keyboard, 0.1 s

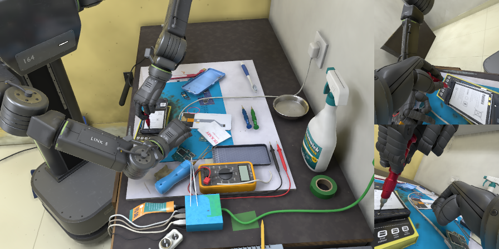R -51 669 675, 26 69 67, 64 -65 42, 0, tips 18 37 67, 15 38 104, 5 37 62, -8 33 56, -19 32 50. L -148 614 692, -5 100 2, 64 2 77, 3, tips 13 -32 104, 20 -44 105, 6 -50 105, -9 -36 47, -18 -35 43. Camera 707, -3 69 72, 100 5 0

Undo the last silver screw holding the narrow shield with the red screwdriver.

L> q3 x3
